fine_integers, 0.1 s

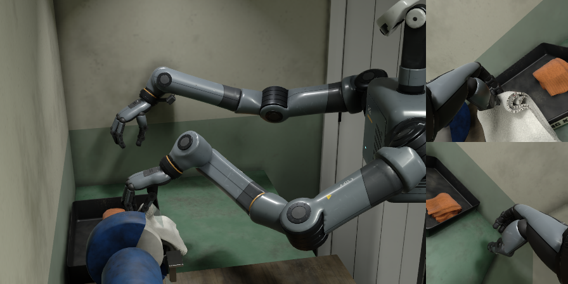R 806 -276 1034, 9 5 -100, 90 43 10, 35, tips 17 21 124, 26 73 125, 6 73 125, -15 73 121. L 735 85 994, 23 6 -97, -95 -20 -24, 4, tips 6 -32 123, 24 -50 124, 6 -56 127, -13 -53 122. Base. Camera 480 1431 1732, 4 -92 -38, -100 -3 -2
80632,-27596,103411,16506,26116,1314,3535,1721,2090,12366,2587,7264,12458,560,7286,12477,-1490,7273,12067,73494,8474,99421,-22857,18504,-2172,383,616,-3243,12290,2370,-4955,12417,560,-5598,12687,-1307,-5301,12246,0,0,0

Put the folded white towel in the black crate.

80636,-27587,103419,16502,26123,1314,3581,1713,2102,12365,2606,7340,12456,560,7284,12481,-1533,7273,12065,75210,8875,98819,-22754,18307,-2440,0,2168,-7402,10371,2216,-2988,11352,560,-3895,11762,-1282,-4395,11822,11,0,-1
